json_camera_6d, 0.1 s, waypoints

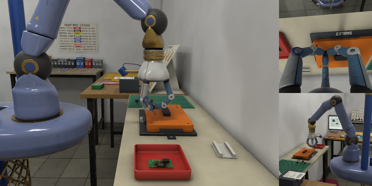R 40 50 621, 0 98 22, 55 -18 82, 11, tips 0 -14 132, 12 7 131, -11 6 131. Base. Camera 1047, 1 -98 -22
{"arm": {"position": [0.040, 0.050, 0.621], "rotation": [-0.835, -0.124, 0.536, 0.550, -0.180, 0.816], "gripper": 0.011, "thumb": [0.000, -0.014, 0.132], "index": [0.012, 0.007, 0.131], "middle": [-0.011, 0.006, 0.131]}, "base": [0.000, 0.000, 0.000]}

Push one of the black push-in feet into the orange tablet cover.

{"arm": {"position": [0.035, 0.074, 0.595], "rotation": [-0.712, -0.153, 0.685, 0.702, -0.145, 0.697], "gripper": 0.000, "thumb": [0.000, -0.007, 0.128], "index": [0.003, 0.001, 0.125], "middle": [-0.003, 0.001, 0.125]}, "base": [0.000, 0.000, -0.001]}
